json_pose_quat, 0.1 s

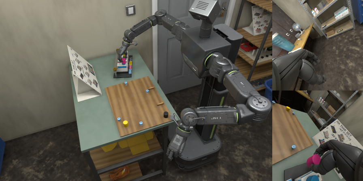R 471 -417 179, 0 1 -100, 93 38 1, 24, tips 13 18 104, 20 55 105, 5 55 105, -8 36 47, -18 35 43. L 471 487 231, 0 0 -100, -82 -57 0, 39, tips 13 -13 105, 20 -65 106, 6 -65 105, -9 -34 56, -18 -33 50. Base. Camera 733 930 1127, -18 -70 -69, -95 31 -7
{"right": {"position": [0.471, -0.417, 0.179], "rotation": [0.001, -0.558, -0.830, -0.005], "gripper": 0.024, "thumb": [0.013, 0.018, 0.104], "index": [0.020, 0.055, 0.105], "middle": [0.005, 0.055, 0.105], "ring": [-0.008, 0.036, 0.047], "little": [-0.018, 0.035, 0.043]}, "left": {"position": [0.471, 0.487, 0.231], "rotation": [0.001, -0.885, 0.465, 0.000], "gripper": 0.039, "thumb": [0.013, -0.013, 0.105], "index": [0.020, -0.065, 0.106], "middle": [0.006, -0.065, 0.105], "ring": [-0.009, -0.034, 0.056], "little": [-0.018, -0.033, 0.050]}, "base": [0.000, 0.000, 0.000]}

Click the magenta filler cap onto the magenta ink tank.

{"right": {"position": [0.448, -0.492, 0.182], "rotation": [0.003, -0.594, -0.805, -0.001], "gripper": 0.009, "thumb": [0.015, 0.039, 0.098], "index": [0.018, 0.045, 0.102], "middle": [0.005, 0.045, 0.101], "ring": [-0.009, 0.036, 0.047], "little": [-0.018, 0.034, 0.043]}, "left": {"middle": [0.006, -0.066, 0.105], "ring": [-0.009, -0.033, 0.056], "little": [-0.018, -0.033, 0.049]}}
